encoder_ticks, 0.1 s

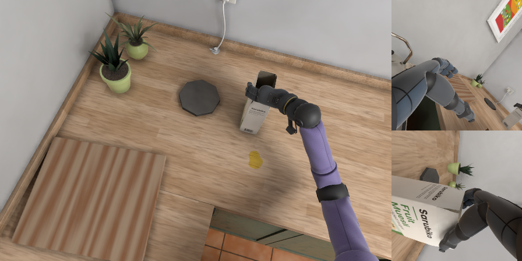R joints 8 57 51 94 36 -72 -57, 373 -781 210, 12 -81 -58, 99 9 7, 83, tips 17 -10 104, 26 91 107, 7 91 107. L joints 39 28 -14 121 71 -55 66, 485 95 262, -6 -98 -18, -99 8 -12, 83, tips 17 11 104, 26 -92 107, 7 -92 107. Torso joints 364. Camera 481 -194 1015, 8 -42 -90, -96 -27 5
2142,2693,2630,3122,2458,1234,1398,83,17,-10,104,26,91,107,7,91,107,2487,2361,1891,3427,2857,1417,2797,83,17,11,104,26,-92,107,7,-92,107,364

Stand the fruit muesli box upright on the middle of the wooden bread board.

2142,2693,2630,3123,2458,1234,1398,78,17,-7,105,26,87,107,7,87,107,2487,2361,1891,3427,2857,1417,2797,83,17,11,104,26,-92,107,7,-92,107,364
